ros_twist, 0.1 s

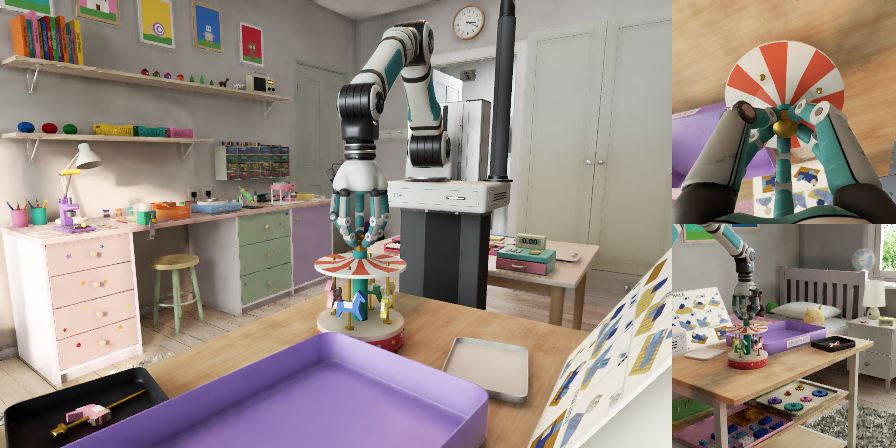R 641 121 207, 0 0 -100, -26 97 0, 24, tips 0 -19 146, 20 -7 147, 13 17 147, -12 16 147, -18 -5 147. Base. Camera 1311 545 362, -80 -58 -16, -58 81 -1

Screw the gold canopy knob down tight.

twist: {linear: {x: -0.001, y: 0.003, z: -0.015}, angular: {x: 0.00, y: 0.00, z: 0.00}}
gripper: {position: 0.008}
thumb: {thumb_x: 0.000, thumb_y: 0.000, thumb_z: 0.000}
index: {index_x: 0.000, index_y: 0.000, index_z: 0.000}
middle: {middle_x: 0.000, middle_y: 0.000, middle_z: 0.000}
ring: {ring_x: 0.000, ring_y: 0.000, ring_z: 0.000}
little: {little_x: 0.000, little_y: 0.000, little_z: 0.000}
cmd_vel: {linear: {x: 0.000, y: 0.000}, angular: {z: 0.00}}
